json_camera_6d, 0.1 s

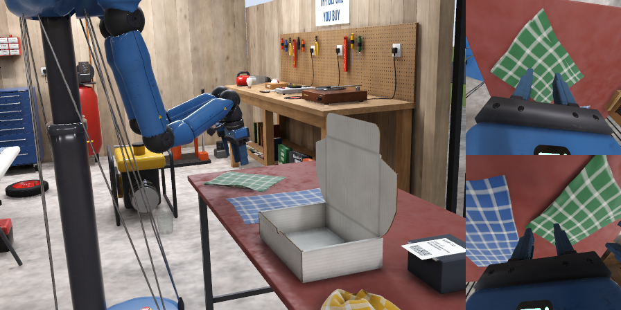R 30 18 1773, 19 94 29, -41 -19 89, 41. L 4 -17 1924, 22 94 26, 96 -25 9, 41. Base. Camera 527, -5 -97 -22
{"right": {"position": [0.030, 0.018, 1.773], "rotation": [-0.893, 0.287, -0.346, -0.408, -0.194, 0.892], "gripper": 0.041}, "left": {"position": [0.004, -0.017, 1.924], "rotation": [-0.151, -0.235, 0.960, 0.964, -0.250, 0.090], "gripper": 0.041}, "base": [0.000, 0.000, 0.000]}

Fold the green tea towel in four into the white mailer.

{"right": {"position": [0.020, 0.003, 1.790], "rotation": [-0.762, 0.278, -0.584, -0.628, -0.100, 0.772], "gripper": 0.044}, "left": {"position": [0.036, -0.033, 1.938], "rotation": [0.120, -0.245, 0.962, 0.979, -0.132, -0.156], "gripper": 0.044}, "base": [0.000, 0.000, 0.000]}
